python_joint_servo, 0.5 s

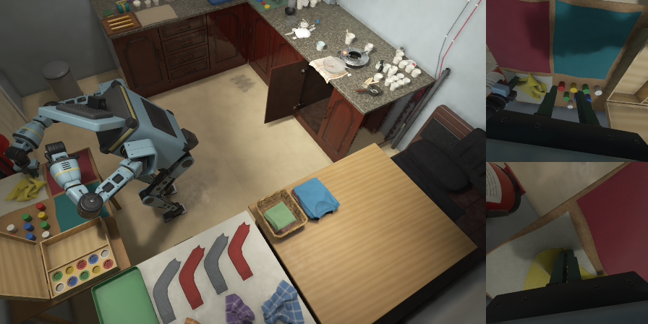R joints 124 11 -93 59 90 -86 -28, 650 -83 776, 1 0 -100, -97 25 -1, 4. L joints 140 44 -73 122 95 -102 74, 463 170 990, 34 -2 -94, 8 100 1, 36. Torso joints 276. Base. Camera 36 1305 2361, -27 -49 -83, -89 45 3
right.servo_j([2.163, 0.197, -1.629, 1.021, 1.578, -1.498, -0.493])
right.gripper.move(0.004)
left.servo_j([2.442, 0.762, -1.271, 2.133, 1.653, -1.787, 1.290])
left.gripper.move(0.036)
torso.move(0.276)
base.move(0.000, 0.000, 0.000)

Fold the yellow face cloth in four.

right.servo_j([2.192, 0.194, -1.610, 1.016, 1.579, -1.527, -0.495])
right.gripper.move(0.000)
